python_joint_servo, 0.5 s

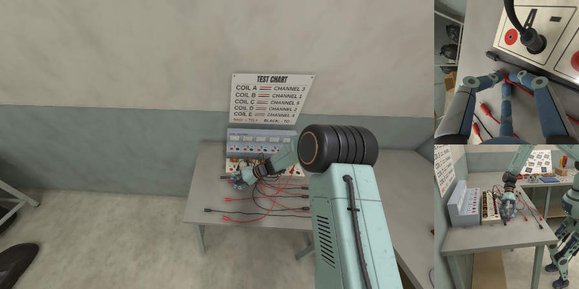R joints 1 43 101 70 45 42, 527 151 17, 15 66 -74, -17 -72 -67, 13, tips 0 -15 146, 13 6 146, -13 6 146. Torso joints 282. Base. Camera 56 215 691, 75 5 -66, 6 -100 0
arm.servo_j([0.026, 0.752, 1.755, 1.224, 0.781, 0.739])
arm.gripper.move(0.013)
arm.move_thumb(0.000, -0.015, 0.146)
arm.move_index(0.013, 0.006, 0.146)
arm.move_middle(-0.013, 0.006, 0.146)
torso.move(0.282)
base.move(0.000, 0.000, 0.000)

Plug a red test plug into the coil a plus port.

arm.servo_j([0.025, 0.753, 1.755, 1.226, 0.781, 0.738])
arm.gripper.move(0.000)
arm.move_thumb(0.000, -0.014, 0.146)
arm.move_index(-0.003, -0.002, 0.136)
arm.move_middle(0.003, -0.002, 0.136)
